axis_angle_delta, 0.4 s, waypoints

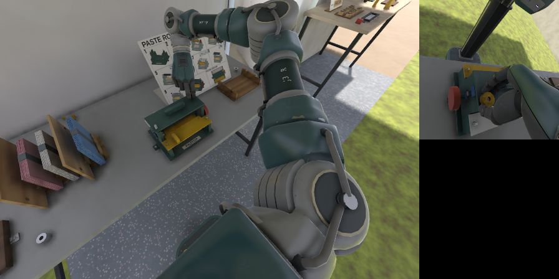R 527 -294 155, -1 -1 -100, -83 56 0, 20, tips 16 29 124, 24 63 125, 6 64 125, -10 43 56, -22 42 51. Base. Head -39 57. Camera 107 -47 547, 42 -35 -84, -63 -77 0

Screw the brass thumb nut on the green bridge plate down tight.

position: 0.0 0.0 0.0; rotation: 0.00 -0.01 -1.00 49.9; gripper: 0.4; thumb: 0.1 1.2 -0.4; index: -0.1 -0.6 -0.2; middle: 0.0 -0.6 -0.2; ring: 0.0 0.0 0.0; little: 0.0 0.0 0.0
base: 0.0 0.0 0.0
